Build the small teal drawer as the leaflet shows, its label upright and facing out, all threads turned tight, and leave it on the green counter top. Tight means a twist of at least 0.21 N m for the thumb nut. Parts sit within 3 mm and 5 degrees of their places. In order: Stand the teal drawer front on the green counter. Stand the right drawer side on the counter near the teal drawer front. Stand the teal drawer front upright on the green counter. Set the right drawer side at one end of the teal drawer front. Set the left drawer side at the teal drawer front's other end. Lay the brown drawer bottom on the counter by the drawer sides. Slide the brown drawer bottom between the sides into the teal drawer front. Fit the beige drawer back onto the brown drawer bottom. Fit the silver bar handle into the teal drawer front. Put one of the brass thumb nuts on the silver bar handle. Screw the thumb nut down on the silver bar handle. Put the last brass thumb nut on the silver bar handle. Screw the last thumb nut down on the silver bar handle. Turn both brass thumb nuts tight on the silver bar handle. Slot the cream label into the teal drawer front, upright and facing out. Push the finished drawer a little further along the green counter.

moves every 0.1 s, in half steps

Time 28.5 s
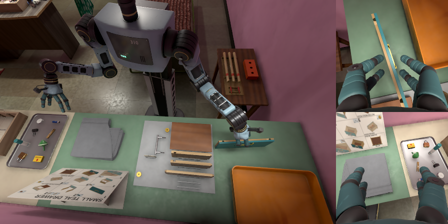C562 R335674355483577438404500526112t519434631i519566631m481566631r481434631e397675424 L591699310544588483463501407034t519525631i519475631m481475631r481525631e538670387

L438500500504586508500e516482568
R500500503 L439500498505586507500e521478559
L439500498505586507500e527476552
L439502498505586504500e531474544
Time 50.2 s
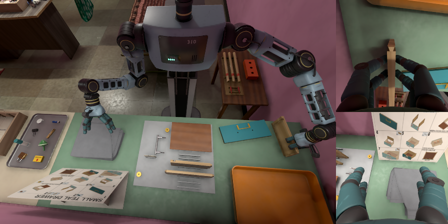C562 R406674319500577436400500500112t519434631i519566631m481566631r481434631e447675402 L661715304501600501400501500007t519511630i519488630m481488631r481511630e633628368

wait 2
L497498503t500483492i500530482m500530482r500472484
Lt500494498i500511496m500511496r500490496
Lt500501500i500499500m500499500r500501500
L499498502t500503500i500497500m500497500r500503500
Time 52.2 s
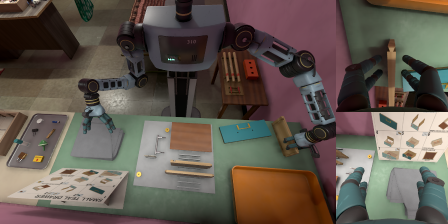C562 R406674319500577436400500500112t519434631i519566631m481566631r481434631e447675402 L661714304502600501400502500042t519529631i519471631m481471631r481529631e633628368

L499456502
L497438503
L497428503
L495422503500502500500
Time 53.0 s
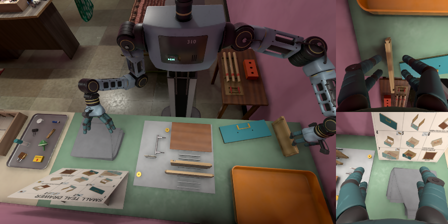C562 R406674319500577436400500500112t519434631i519566631m481566631r481434631e447675402 L657697304502600501401502512042t519529631i519471631m481471631r481529631e638616374

L419514510499572502500
L410518511499578502500
L409520512500582503500
L409520512502582501500
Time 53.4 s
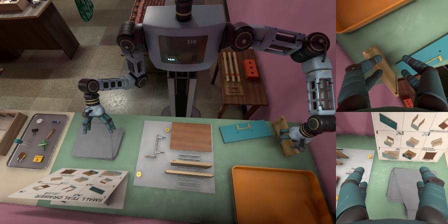C562 R406674319500577436400500500112t519434631i519566631m481566631r481434631e447675402 L645699305502600500412502547042t519529631i519471631m481471631r481529631e638613376

L409520512502582501500
L407518511500582503500
L409518509500582503500
L411518509500578503500
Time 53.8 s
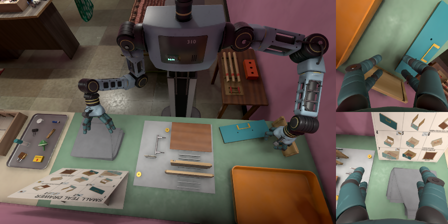C562 R406674319500577436400500500112t519434631i519566631m481566631r481434631e447675402 L628703307501600500448501585042t519529631i519471631m481471631r481529631e638615375

L419522510499572502500
L434544510499558502500
L452568507500542500500
L472584505502524501500
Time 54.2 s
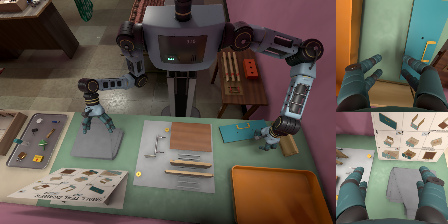C562 R405674319500577436400500500112t519434631i519566631m481566631r481434631e447675402 L617710308500600499481501598042t519529631i519471631m481471631r481529631e637621374

L487584503e480554480
L495560503500504500500
hold
L499508502
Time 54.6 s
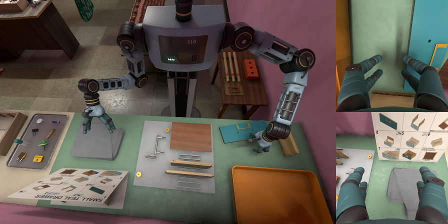C562 R406674319500577436400500500112t519434631i519566631m481566631r481434631e447675402 L615721308500600500486500599042t519529631i519471631m481471631r481529631e634628372

hold
hold
hold
hold
L499522502
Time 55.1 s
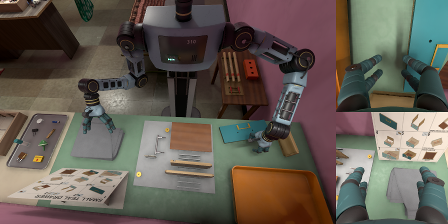C562 R405674319500577436400500500112t519434631i519566631m481566631r481434631e447675402 L615722308500600500486500599042t519529631i519471631m481471631r481529631e634628372

L499546502
L500564503
L500562506
L498548514
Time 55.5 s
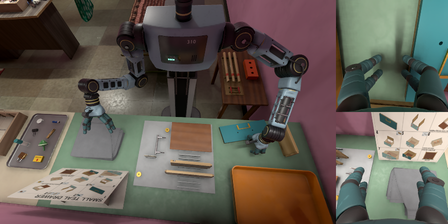C562 R405674319500577436400500500112t519434631i519566631m481566631r481434631e447675402 L615731308500600500486500599042t519529631i519471631m481471631r481529631e631633370

L495530525
L493514536
L493504546
L492500553
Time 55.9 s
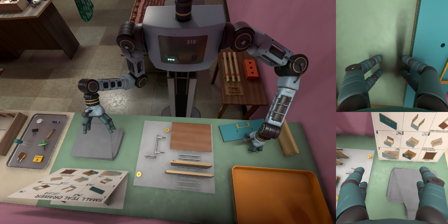C562 R405674319500577436400500500112t519434631i519566631m481566631r481434631e447675402 L614734314500600500486500599040t519528631i519471631m481471631r481528631e632633372

L492500556
L492500553
L493500552t500502501
L492500543t500503501r500503501
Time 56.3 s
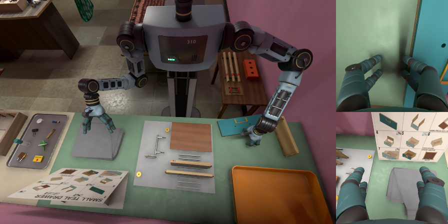C562 R405674319500577436400500500112t519434631i519566631m481566631r481434631e447675402 L613734322500600500486500599040t519528631i519471631m481471631r481528631e635629375

L494494532
L499472517r500503501
L500444506t500502500
L502424501
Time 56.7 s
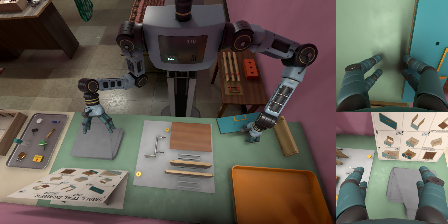C562 R406674319500577436400500500112t519434631i519566631m481566631r481434631e447675402 L613729325500600500486500599043t519531632i519471631m481471631r481530632e636624377

L500422500t500499500r500500499
L499444502r500499500
L497468500
Lr500499500
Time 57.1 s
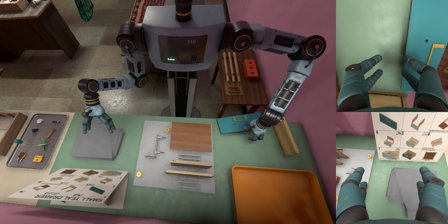C562 R405674319500577436400500500112t519434631i519566631m481566631r481434631e447675402 L613720325500600500486500599042t519529632i519471631m481471631r481529631e638616378

hold
hold
hold
hold
L500496518488500498500
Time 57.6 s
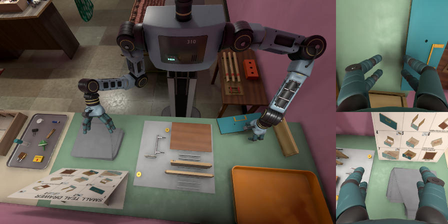C562 R405674319500577436400500500112t519434631i519566631m481566631r481434631e447675402 L613720324500600500486500599042t519529632i519471631m481471631r481529631e638616378

L499494536477500496500
L497490560461500493500
L493488577453500494500
L489484588447502495500
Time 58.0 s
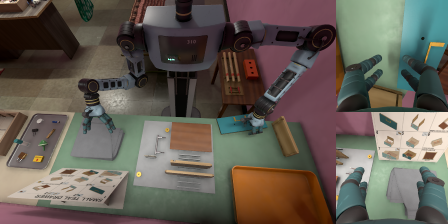C562 R406674319500577436400500500112t519434631i519566631m481566631r481434631e447675402 L613719333505597478487522597042t519529632i519471631m481471631r481529631e639606380

L484484591449502496500
L482488590446502496500
L482490587443502496500
L482494584440502497500
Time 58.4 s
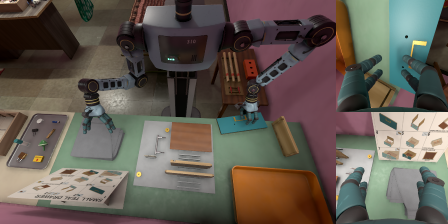C562 R405674319500577436400500500112t519434631i519566631m481566631r481434631e447675402 L612717347509586450489550586042t519529632i519471631m481471631r481529631e640601383

L481496585440502497500
L482500587440502497500
L484502588439500495500
L485510584440500494500
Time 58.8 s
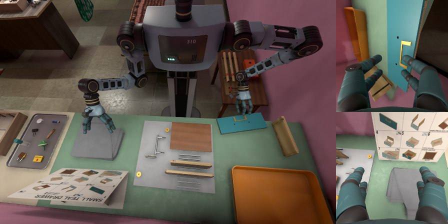C562 R405674319500577436400500500112t519434631i519566631m481566631r481434631e447675402 L609717361510565425491576564042t519529632i519471631m481471631r481529631e640614385

L486518579440500494500
L488536571441500492500
L490552562441500492500
L491564545447500492500
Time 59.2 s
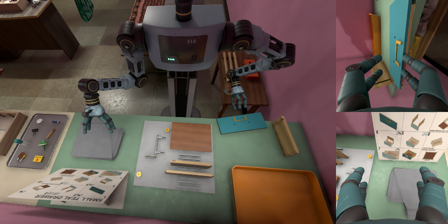C562 R405674319500577436400500500112t519434631i519566631m481566631r481434631e447675402 L607723372512536407495593535042t519529632i519471631m481471631r481529631e633637391

L492568528454500493500
L496564502468498494500e429586545
L501556480480496496500e446556533
L505538475e470528520
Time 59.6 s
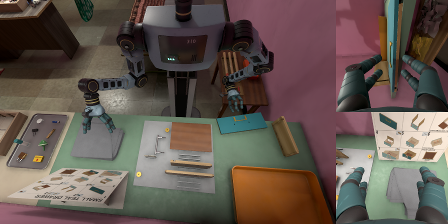C562 R405674319500577436400500500112t519434631i519566631m481566631r481434631e447675402 L607732372512517402497599517042t519529632i519471631m481471631r481529631e620654398

hold
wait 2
L500500500
hold
hold
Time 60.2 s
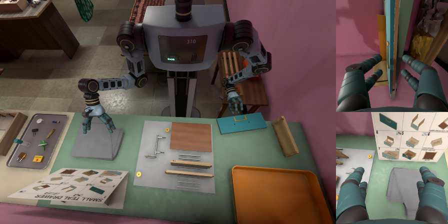C562 R405674319500577436400500500112t519434631i519566631m481566631r481434631e447675402 L607734371514517402497599517042t519529632i519471631m481471631r481529631e619655399

hold
hold
L500502500
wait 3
L500502487500502500500
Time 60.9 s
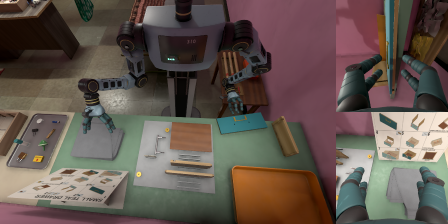C562 R405674319500577436400500500112t519434631i519566631m481566631r481434631e447675402 L607734371514517402497599517042t519529632i519471631m481471631r481529631e619655399

L501506474
L501508464
L501508459
L501508459
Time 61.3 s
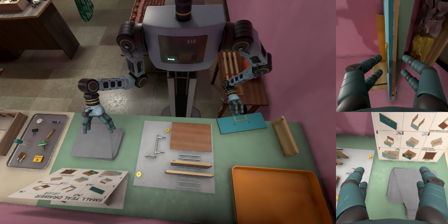C562 R405674319500577436400500500112t519434631i519566631m481566631r481434631e447675402 L608735366513517402498599517042t519529632i519471631m481471631r481529631e619655398

L501506462
L501504474
L500502487
hold
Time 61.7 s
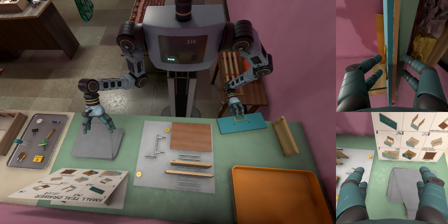C562 R405674319500577436400500500112t519434631i519566631m481566631r481434631e447675402 L608736361513517402498599517042t519529632i519471631m481471631r481529631e619655396

hold
hold
Lt500494500i500505500m500505500r500495500
hold
Lt500494500i500505500m500506500r500495500
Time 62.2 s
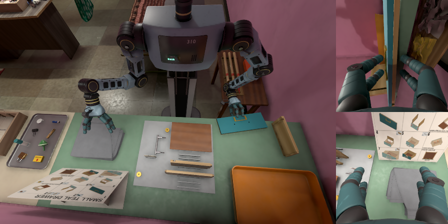C562 R405674319500577436400500500112t519434631i519566631m481566631r481434631e447675402 L608736360513517402498599517034t519525632i519474631m481474631r481526631e619655396

Lt500493500i500505500m500506500r500495500
Lt500494500i500505500m500505500r500495500
Lt500493500i500505500m500506500r500495500
Lt500493500i500505500m500506500r500495500
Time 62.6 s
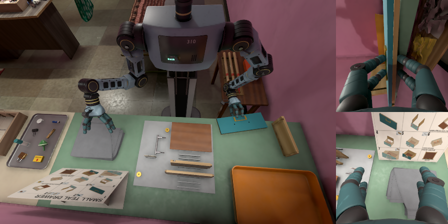C562 R405674319500577436400500500112t519434631i519566631m481566631r481434631e447675402 L608736361513517402498599517020t519516632i519481631m481481631r481520631e619655396

Lt500493500i500505500m500506500r500495500
Lt500498499i500505500m500506500r500495500
Li500501500m500501500r500495500
Lm500500499r500495500
Lt500493497i500509497m500510496r500493497
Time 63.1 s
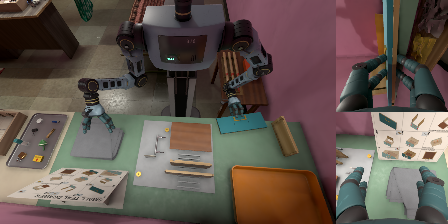C562 R405674319500577436400500500112t519434631i519566631m481566631r481434631e447675402 L608736361513517402498599517016t519515631i519483632m481483632r481515632e619655396

Lt500483493i500524489m500525488r500479489
Lt500475487i500536478m500537478r500466479
Lt500473484i500539474m500540474r500463475
Lt500473485i500538476m500539475
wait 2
L500490500507502501500
L501480498513502500500
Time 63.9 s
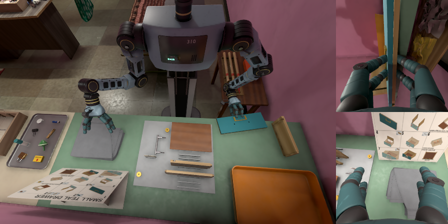C562 R405674319500577436400500500112t519434631i519566631m481566631r481434631e447675402 L608736361513517402498599517011t519513631i519485631m481485631r481513631e620655396

L502470494518502500500
L502464491520502501500
L503460490522504502500
L502456488523504501500
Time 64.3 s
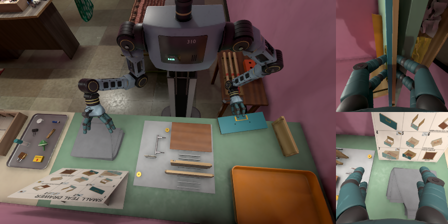C562 R405674319500577436400500500112t519434631i519566631m481566631r481434631e447675402 L608732360512527404498596527011t519513630i519485631m481485631r481513630e627646393

L501450483527504502500
L498448475533502501500t500475486i500539474m500539474r500465476
L495446462540502502500
L491446448546504502500
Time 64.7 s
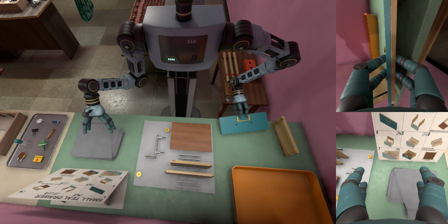C562 R406673319500577436400500500112t519434631i519566631m481566631r481434631e447675402 L608724356510546412497589546011t519511630i519484631m481484631r481512630e635631388

L486446439550504503500
L483446431551504504500
L479448425551504504500t500477488i500540473m500540473r500466478
L479452420551504504500
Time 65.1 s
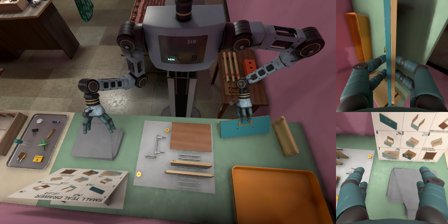C562 R406674319500577436400500500112t519434631i519566631m481566631r481434631e447675402 L607717346508568427497573568011t519511630i519484631m481484631r481512630e640611383

L478458417553504505500
L477464413553504505500
L475468411552502507500
L476474410550502506500
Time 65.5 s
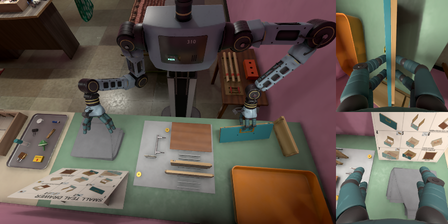C562 R405674319500577436400500500112t519434631i519566631m481566631r481434631e447675402 L604711331506589454497546589011t519511630i519484631m481484631r481512630e639602382

L476480417549502507500
L479484425546504507500
L480486436543504508500
L484490445539504507500
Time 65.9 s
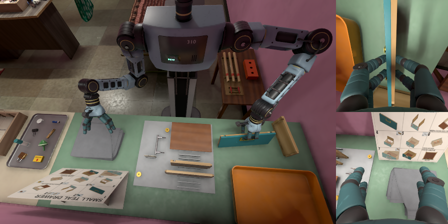C562 R406674319500577436400500500112t519434631i519566631m481566631r481434631e447675402 L602709319503597477497523597011t519511630i519484631m481484631r481512630e639612378

L485494453536502504500
L488496461529502503500
L491496477520502501500i500540472m500541472
hold
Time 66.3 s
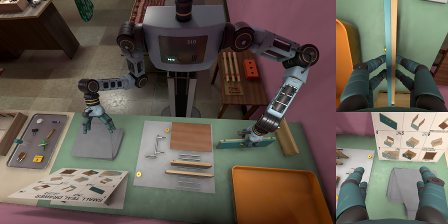C562 R406674319500577436400500500112t519434631i519566631m481566631r481434631e447675402 L600709311500600498498502600011t519511630i519484631m481484631r481512630e635625373

hold
hold
hold
hold
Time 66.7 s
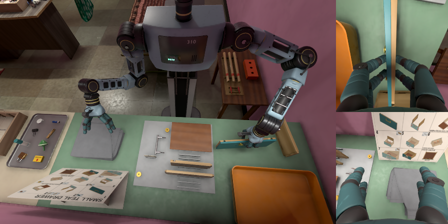C562 R406674319500577436400500500112t519434631i519566631m481566631r481434631e447675402 L599709310500600500498500600011t519511630i519484631m481484631r481512630e635626372

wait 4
Lt500478489i500541471r500467478
L497496503
hold
hold
L499502504
L498508506
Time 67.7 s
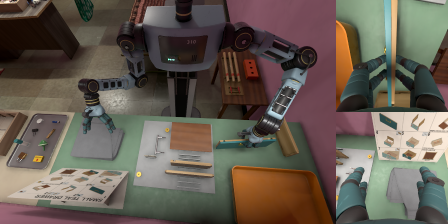C562 R405674319500577436400500500112t519434631i519566631m481566631r481434631e447675402 L599709310500600499498501600011t519512630i519484631m481484631r481512630e635626372

L499514507499502502500
L499516507
hold
L497504503
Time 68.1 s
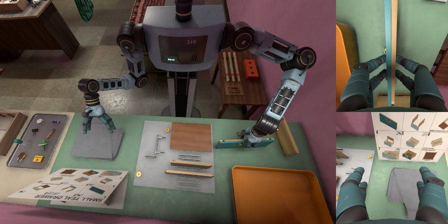C562 R406674319500577436400500500112t519434631i519566631m481566631r481434631e447675402 L599712311499600499499501600011t519512630i519484631m481484631r481512630e635627373

hold
L499498502
hold
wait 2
L500500503t500483493i500533480m500533481r500474486
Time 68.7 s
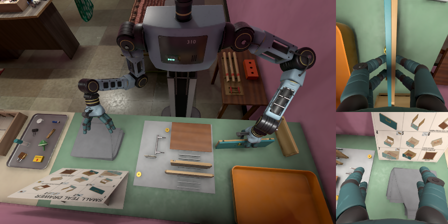C562 R405674319500577436400500500112t519434631i519566631m481566631r481434631e447675402 L599712311500600499499501600011t519512630i519484631m481484631r481512630e635627372

Lt500494498i500512495m500512495r500491496
Lt500501500i500499500m500499500r500501500
L499500502t500503500i500497500m500497500r500503500
Lt500505500i500495500m500495500r500505500
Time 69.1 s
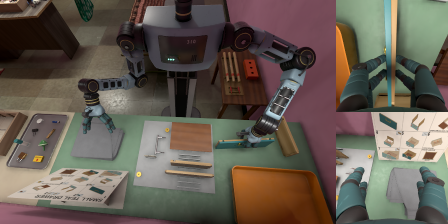C562 R405674319500577436400500500112t519434631i519566631m481566631r481434631e447675402 L599712311500600499499501600016t519514630i519482632m481482632r481514630e635627372

Lt500511500i500491499m500491499r500511500
Li500493500r500510501
Li500496500m500496500r500507501
Lt500502501i500499500
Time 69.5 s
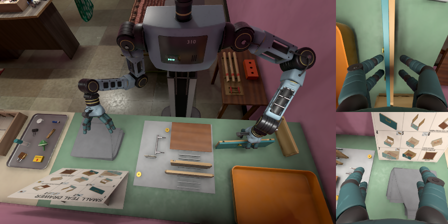C562 R405674319500577436400500500112t519434631i519566631m481566631r481434631e447675402 L599712311500600499499501600033t519524630i519475631m481475631r481523630e635627372

Lm500501500
Li500501500
hold
hold
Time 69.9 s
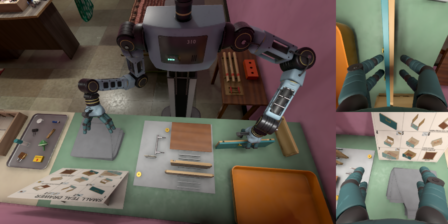C562 R405674319500577436400500500112t519434631i519566631m481566631r481434631e447675402 L599712311500600499499501600034t519525631i519475631m481475631r481525631e635627372

hold
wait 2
L500494503
L500478503
L500458503
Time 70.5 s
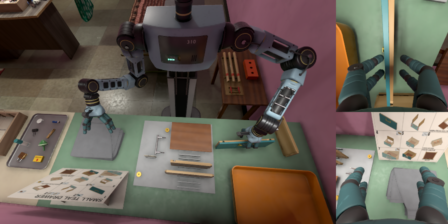C562 R405674319500577436400500500112t519434631i519566631m481566631r481434631e447675402 L599711311500600499499501600033t519525631i519475631m481475631r481525631e635626373

L499438502
L499428502
L506426502500494500500
L517432499500486500500
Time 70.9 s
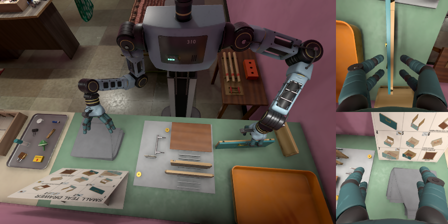C562 R405674319500577436400500500112t519434631i519566631m481566631r481434631e447675402 L599701311500600498498502600033t519525631i519475631m481475631r481525631e637620374

L541452498500470500500
L565474494500452500500
L586490491502436501500
L599498491502428501500
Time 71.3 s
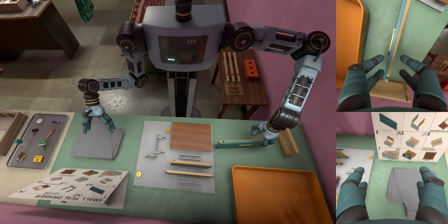C562 R405674319500577436400500500112t519434631i519566631m481566631r481434631e447675402 L610695310499600499470501596033t519525631i519475631m481475631r481525631e638613376

L604500491501422498500
L607500491501420498500
L607498491501420498500
L607498491498420499500
